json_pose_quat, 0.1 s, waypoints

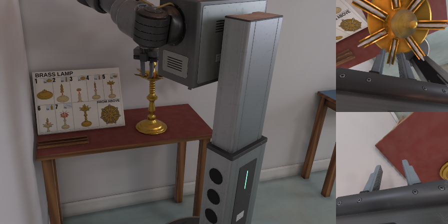R 466 -362 866, 31 -8 -95, -61 75 -26, 46. L 418 -15 1008, 6 -10 -99, -87 -48 0, 29. Base. Camera -706 910 1496, 66 -62 -42, -67 -74 4
{"right": {"position": [0.466, -0.362, 0.866], "rotation": [0.132, -0.342, 0.926, -0.090], "gripper": 0.046}, "left": {"position": [0.418, -0.015, 1.008], "rotation": [0.029, 0.860, -0.507, 0.049], "gripper": 0.029}, "base": [0.000, 0.000, 0.000]}

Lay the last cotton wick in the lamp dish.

{"right": {"position": [0.466, -0.361, 0.866]}, "left": {"position": [0.418, -0.016, 1.008], "gripper": 0.040}, "base": [0.000, 0.000, 0.001]}
